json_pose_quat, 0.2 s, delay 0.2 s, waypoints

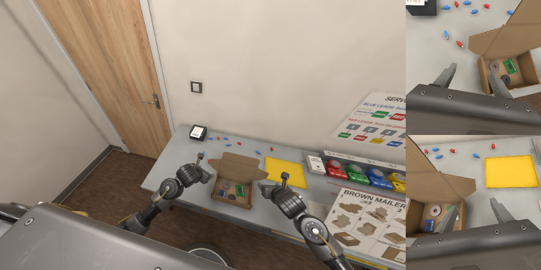R 499 -224 974, 67 6 -74, 16 -98 7, 75. L 493 102 974, 60 -22 -77, -36 -93 -2, 75. Base. Camera 126 21 1641, 68 18 -71, 26 -97 0
{"right": {"position": [0.499, -0.224, 0.974], "rotation": [0.003, 0.928, 0.087, 0.362], "gripper": 0.075}, "left": {"position": [0.493, 0.102, 0.974], "rotation": [0.055, 0.924, -0.177, 0.334], "gripper": 0.075}, "base": [0.000, 0.000, 0.000]}

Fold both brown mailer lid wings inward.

{"right": {"position": [0.513, -0.216, 0.989], "rotation": [-0.071, 0.898, 0.160, 0.404]}, "left": {"position": [0.522, 0.085, 0.989], "rotation": [0.080, 0.894, -0.186, 0.399]}}
